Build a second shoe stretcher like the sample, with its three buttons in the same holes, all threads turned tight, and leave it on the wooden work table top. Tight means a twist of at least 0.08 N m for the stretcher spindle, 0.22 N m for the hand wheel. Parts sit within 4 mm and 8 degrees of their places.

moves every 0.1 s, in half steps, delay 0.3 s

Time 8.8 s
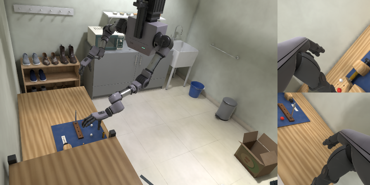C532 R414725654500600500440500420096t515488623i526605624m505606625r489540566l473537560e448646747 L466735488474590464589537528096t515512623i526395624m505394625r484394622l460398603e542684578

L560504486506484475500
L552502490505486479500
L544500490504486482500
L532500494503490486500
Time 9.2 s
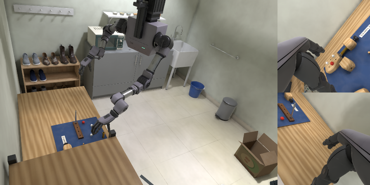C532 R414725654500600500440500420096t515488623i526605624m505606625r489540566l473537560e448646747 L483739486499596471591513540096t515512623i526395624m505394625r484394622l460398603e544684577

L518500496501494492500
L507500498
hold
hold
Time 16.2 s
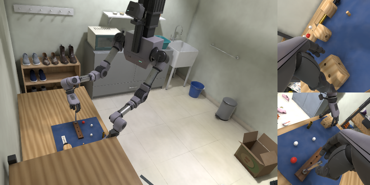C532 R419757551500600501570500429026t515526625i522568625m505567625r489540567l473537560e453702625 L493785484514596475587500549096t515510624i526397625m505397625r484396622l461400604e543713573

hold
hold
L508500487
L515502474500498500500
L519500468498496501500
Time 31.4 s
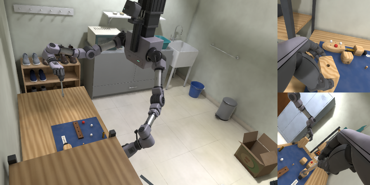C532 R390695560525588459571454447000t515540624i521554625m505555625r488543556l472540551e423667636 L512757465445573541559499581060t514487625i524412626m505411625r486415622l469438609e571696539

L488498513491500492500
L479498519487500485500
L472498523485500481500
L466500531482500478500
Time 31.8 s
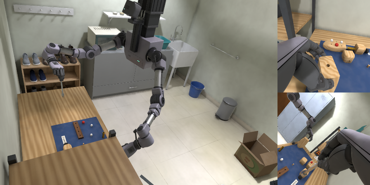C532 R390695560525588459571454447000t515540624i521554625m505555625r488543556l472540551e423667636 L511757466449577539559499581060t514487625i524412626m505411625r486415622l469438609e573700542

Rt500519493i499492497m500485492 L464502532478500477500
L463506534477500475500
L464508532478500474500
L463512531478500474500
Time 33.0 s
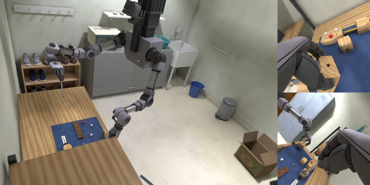C532 R390695560525588459571455447000t515540624i521554625m505555626r488543556l472540551e423667636 L491764483496600497560505580060t515487625i524412626m505411625r486415622l469438609e552719571

L475532521481500476500
L478534520480500478500
L479536519480500478500
L482536516481500479500
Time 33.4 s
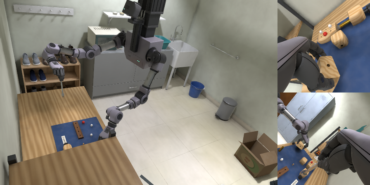C532 R390695560525588459571454447000t515540624i521554625m505555626r488543556l472540551e423667636 L486770488514598483561505579060t515487625i524412626m505411625r486415622l469438609e542720580

L482534513482500481500
L485536510482500481500
L488534510484500482500
L492528506487500485500
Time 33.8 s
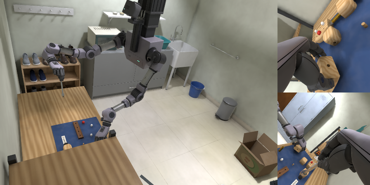C532 R390695560525588459571455446000t515540624i521554625m505555626r488543556l472540551e423667636 L482778491530590469562507578060t515487625i524412626m505411625r486415622l469438609e535719584

L492526506488500486500
L493520504491502489500
L496516504493502493500
L499506501497500497500
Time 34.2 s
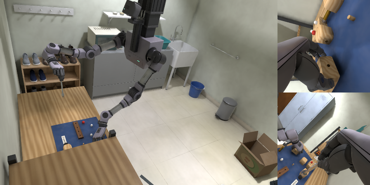C532 R390695560525588459571455446000t515540624i521554625m505555626r488543556l472540551e423667636 L480785493541581459562507578060t515487625i524412626m505411625r486415622l469438609e529716581

hold
L500500497500500500500
hold
hold
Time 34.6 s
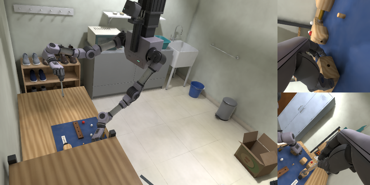C532 R390695560525588459571454447000t515540624i521554625m505555626r488543556l472540551e423667636 L479787494545577456563507577060t515487625i524412626m505411625r486415622l469438609e528714580

L500500500t503478497i499515500m500505500
Lt501492499i500505500m500502500
Lt500501500i500499500m500499500
Lr500499500l500499500
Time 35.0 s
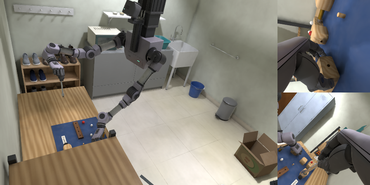C532 R390695560525588459571454447000t515540624i521554625m505555626r488543556l472540551e423667636 L479788493545577456563507577061t515487625i524412626m505411625r486415622l469438609e528714579

Lt500501500m500499500r500498500l500498500
Li500499500m500499500
Lt500502500i500497500m500497500r500496500l499496500
Lt500508500i501492500m500494500r499494500l498492500
Lt500514499m500491500r499491500l498490500
Lt500514499i501489499m500490500r499490500l497487500
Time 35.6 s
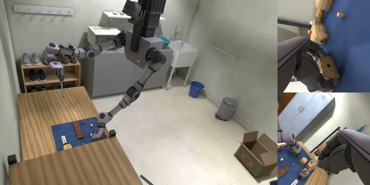C532 R390695560525588459571454447000t515540624i521554625m505555626r488543556l472540551e423667636 L479788493545577456563507577066t515490625i525409626m505409625r486413622l468436609e528714580

Lt500512499i501492498m500490500r499489500l496483500
Lt500508500l496482498
Ll497485497
Ll498489496
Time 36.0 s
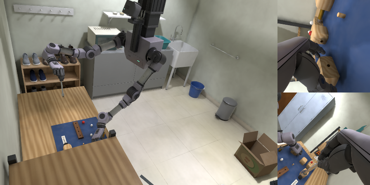C532 R390695560525588459571454447000t515540624i521554625m505555626r488543556l472540551e423667636 L479788493545577456563507577093t514505624i526396625m505397625r485401622l465420610e528714580

Lm500501500l498492497
Lm500502500l499495497
L501500499501500501500i500497499l499496498
L505500494507500507500m500502500
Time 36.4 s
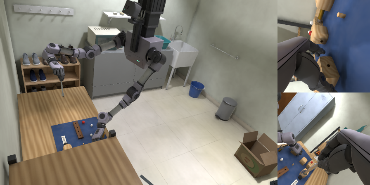C532 R390695560525588459571454447000t515540624i521554625m505555626r488543556l472540551e423667636 L479788493545577456563507577096t514509624i525399626m505394625r484397622l462404606e528714580

L511500488514500511500i500498499
L515502484519502515500
L515502481522502518500
L516502483523502519500
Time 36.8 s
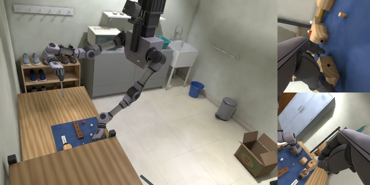C532 R390695560525588459571454447000t515540624i521554625m505555626r488543556l472540551e423667636 L480788492541582460563506578096t514509624i525399626m505396625r484397622l461400604e530715580

L514500483523502519500
L514502485520502516500
L510502490515500514500
L505500494509500508500
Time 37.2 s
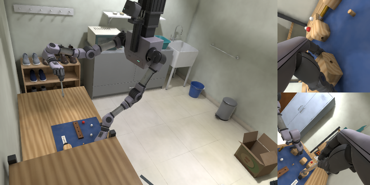C532 R390695560525588459571454447000t515540624i521554625m505555626r488543556l472540551e423667636 L483789489528592475564502577095t514509624i525401626m505397625r484397622l461400604e534716577

hold
Rt501519492m500485491
hold
Lt501497500i500497499m500502500r500502500l500501500
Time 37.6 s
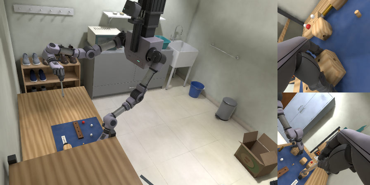C532 R390695560525588459571454447000t515540624i521554625m505555626r488543556l472540551e423667636 L484789488522596481564500577095t514509624i525401626m505397625r484397622l461400604e536717575

Lt501494500i500500499m500506500r500505500l501503502
Lt500494500i500500499l500502501
Lt500494500i500499499m500506500r500505500l500500501
Lt500494500i501493498m500506500r500505500l500501500
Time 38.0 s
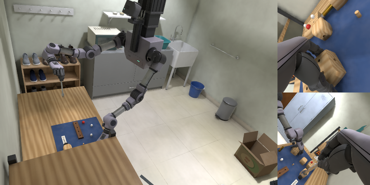C532 R390695560525588459571454447000t515540624i521554625m505555625r488543556l472540551e423667636 L484789488522596481564500577091t515506624i525402627m505399625r484399622l461401605e536717575

Lt500494500m500506500r500505500l501503501
Lt500493500m500505500r500505500l501504502
Lt500497500m500501500r500502500l501502501
Lt500485500i500504501m500504500r500502500
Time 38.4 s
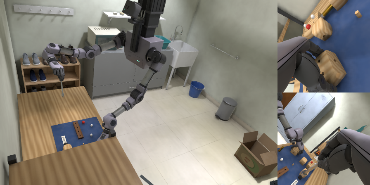C532 R390695560525588459571454447000t515540624i521554625m505555625r488543556l472540551e423667636 L484789488522596481564500577081t515499624i525400626m505406625r485405622l462405607e536717575

Lt501472499i499512503m500508500r500504500
Lt502462496i499516503m500511500r500505501
Lm500513500r500507501
Lt501465495i499512502m500514499l500501500
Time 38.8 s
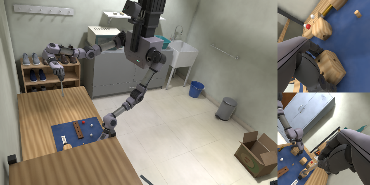C532 R390695560525588459571454447000t515540624i521554625m505555625r488543556l472540551e423667636 L484789488522596481564500577076t516496624i525404627m505406625r485406621l462408608e536717575

L500502500
Lt502464494i500511501r500505500
Li500510501
hold
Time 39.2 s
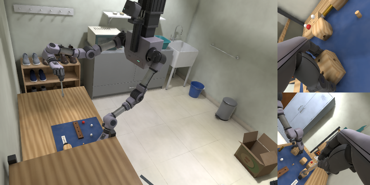C532 R390695560525588459571454447000t515540624i521554625m505555625r488543556l472540551e423667636 L484789488522596481564500577073t515495625i525406628m505406626r485407622l463409608e536717575

Lt503464494r500505500l501506501
Ll503512503
Ll503512502
Lr500504501l503512502
Ll503512501
Ll503512500
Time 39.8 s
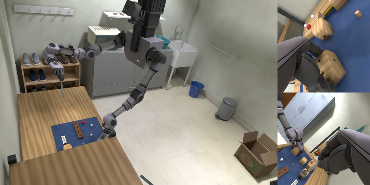C532 R390695560525588459571454447000t515540624i521554625m505555625r488543556l472540551e423667636 L484789488522596481564501577074t515495624i525406628m505407626r485409621l464417610e536717575

Lr500503500l502510499
Ll501507499
hold
hold
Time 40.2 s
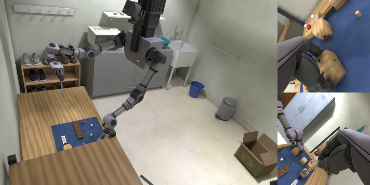C532 R390695560525588459571454447000t515540624i521554625m505555625r488543556l472540551e423667636 L484789488522596481564501577074t515495624i525406628m505407626r485409622l468432611e536717576

L501496499504500504500
L506490497510500510500
L508482494513500515500i499514502l500502499
L510474490516500518500
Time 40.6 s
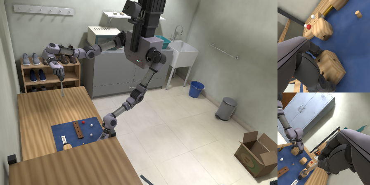C532 R390695560525588459571454447000t515540624i521554625m505555625r488543556l472540551e423667636 L484789488521596481564501577074t515495624i525406628m505407626r485409621l469437610e537717576

L511468488520500522500
L512468487522500526500
L517468485522500526500
L518468484522498526500
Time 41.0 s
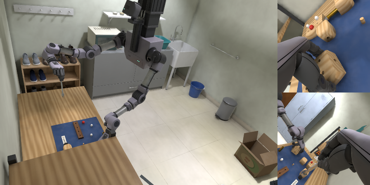C532 R390695561525588459571454447000t515540624i521554625m505555625r488543556l472540551e423667636 L485785487509599492564501577073t515495624i525407628m505407626r485409621l469439609e543718573

L519468482523498528500
L519466482522500526500
L519448482519500524500
L514430485518500519500
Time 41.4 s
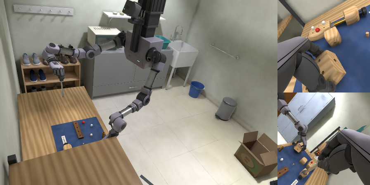C532 R390695560525588459571454447000t515540624i521554625m505555625r488543556l472540551e423667636 L488778484489599508564501577073t515495624i525407628m505407626r485409621l469439609e553717566

L497418494518502519500
L478416506518504519500
L450438527515508514500
L426464546510510510500
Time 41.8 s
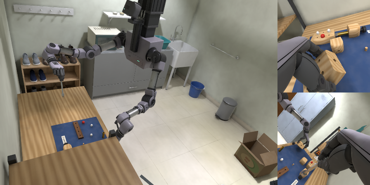C532 R390695560525588459571454447000t515540624i521554625m505555625r488543556l472540551e423667636 L491765482473594522564500577073t515495624i525408628m505407626r485409622l469439609e562714559

L412482555507510507500
L414484553507510504500
L414484553507512504500
L415484552506512505500
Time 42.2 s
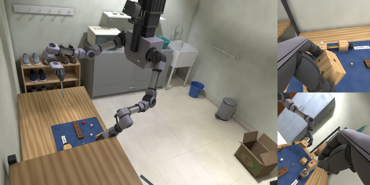C532 R390695560525588459571454447000t515540624i521554625m505555625r488543556l472540551e423667636 L478754490466588533568500573073t515495624i525408628m505407626r485409622l469439609e555714560

L414484553506512505500
Rt502519492i500493497m500484490 L414484553507512504500
L414484553507510504500
L417484550506510505500
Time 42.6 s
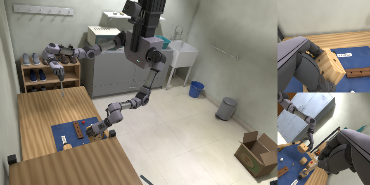C532 R390695560525588459571454447000t515540624i521554625m505555625r488543556l472540551e423667636 L459751502466585540575498567073t515495624i525408628m505407626r485409622l469439609e540713565

L414484553506512505500
L414484553507512504500
L417484553507510504500
L417484553506510505500
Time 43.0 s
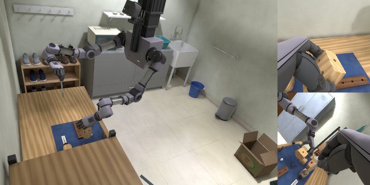C532 R390695560525588459571454446000t516540624i521554625m505554625r488543556l472540551e423667636 L440747515466581548580498560073t515495624i525408628m505407626r485409622l469439609e526708569

L415484552506510505500
L414484553506512505500
L418484549506510505500
Rt500519492m500485491 L422484548507510504500
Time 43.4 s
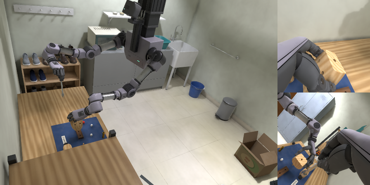C532 R390695560525588459571454447000t516540624i521554625m505554625r488543556l472540551e423667636 L421744527468577555585498552073t515495624i525408628m505407626r485409622l469439609e512700571

L443482537
L461478527501504501500
L479478519501502501500
L488476510
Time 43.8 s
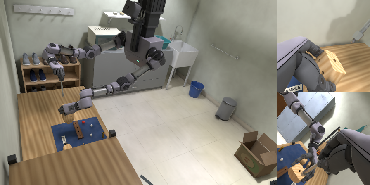C532 R390695560525588459571454446000t516540624i521554625m505554625r488543556l472540551e423667636 L404741539471573562589498545073t515495624i525408628m505407626r485409622l469439609e500684568

L495486506
hold
hold
hold
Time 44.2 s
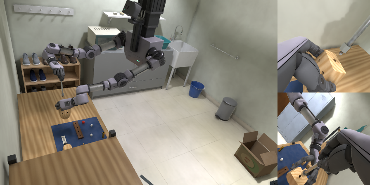C532 R390695560525588459571454447000t516540624i521554625m505554625r488543556l472540551e423667636 L400736542470573562590499544073t515495624i525408628m505407626r485409622l469439609e499683570

R496510507493500496500t499519492
R492520514484500493500
R492526517483500492500
R493520513484500493500
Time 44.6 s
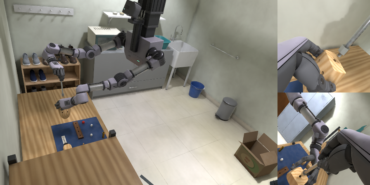C532 R390695560526587459571454447000t516540624i521554625m505554625r488543556l472540551e423667637 L400736542470573562590498544073t515495624i525408628m505407626r485409622l469439609e499683570

R495510506
R499504501 L499498499
hold
R500500500
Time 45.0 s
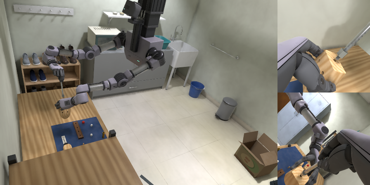C532 R388700563530581449568444453000t516540624i521554625m505554625r488543556l472540551e421670641 L400736542470573562590498544073t515495624i525408628m505407626r485409622l469439609e499683570

hold
R500502500499500499500
R500504500
R500506497
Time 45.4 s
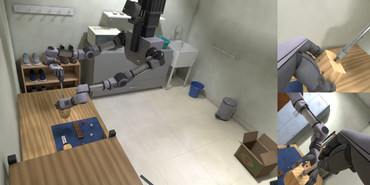C532 R388700563530580449568444453000t516540624i521554625m505554625r488543556l472540551e421670641 L399736542470572562590498544073t515495624i525408628m505407626r485409622l469439609e499683570

R501508496
R503508494
R503510494
R501504496501502501500
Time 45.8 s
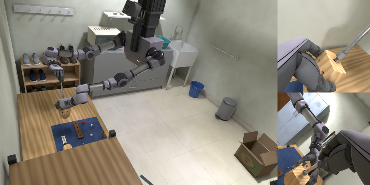C532 R389701563530580448568444453000t516540624i521554625m505554625r488543556l472540551e421670641 L399736542470573562590498544073t515495624i525408628m505407626r485409622l469439609e499683570

R500498497504502504500
R501500499506500505500
R501500496506500505500
R500498497507500504500
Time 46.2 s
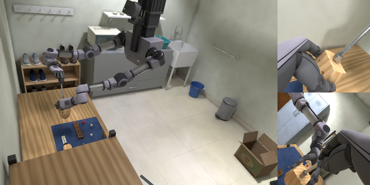C532 R389703562529581449568445452000t516540624i521554625m505554625r488543556l472540551e422671640 L399736542470573562590498544073t514495624i525408628m505407626r485409622l469439609e499683570

R501500499507500504500
R501500499506500505500
R501500499506502505500
R500500500499500499500 L500498500
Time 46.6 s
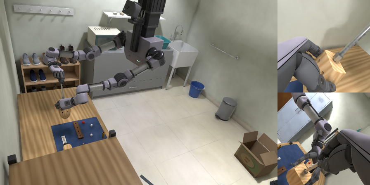C532 R389703562526584453570450449000t516540624i521554625m505554625r488543556l472540551e423671639 L400736542471572562590498544073t514495624i525408628m505407626r485409622l469439609e499683570

hold
hold
hold
hold
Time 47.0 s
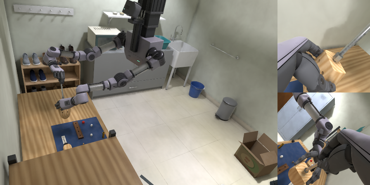C532 R389703562525585454571451449000t516540624i521554625m505554625r488543556l472540551e423672639 L400736542470572562590498544073t514495624i525408628m505407626r485409622l469439609e499683570

L499498499
R499500499503510494500
R499500499511532483500
R501502501515550473500
R503500500517562467500
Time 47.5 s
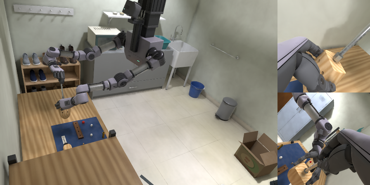C532 R389703562526585453570451448000t516540624i521554625m505554625r488543556l472540551e424674640 L399736543471572562590498544073t514495624i525408628m505407626r485409622l469439609e499683570

R501500499523574458500
R503500497524584454500
R503500497524586454500
R501500496526586453500
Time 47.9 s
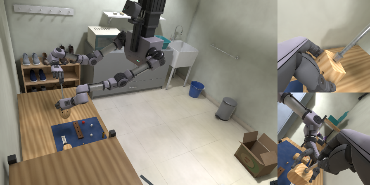C532 R389703562525585454532448421000t515540624i521554625m505555625r488543556l472540551e432694649 L400736543471572562590498544073t515495624i525408628m505407626r485409622l469439609e499683570

R498498496526588453500t499520492i500494498
R498498496527588454500
R500500497528588453500
R500500497527586454500
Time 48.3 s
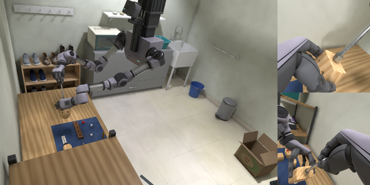C532 R390703562526585454460466415000t515539624i521554625m505555625r488543556l472540551e447705646 L400736542471573562590498544073t515495624i525408628m505407626r485409622l469439609e499683570

R498500496528588453500
R498500496528586453500t502521492i500496499
R500500497528584453500
R499500499528586453500
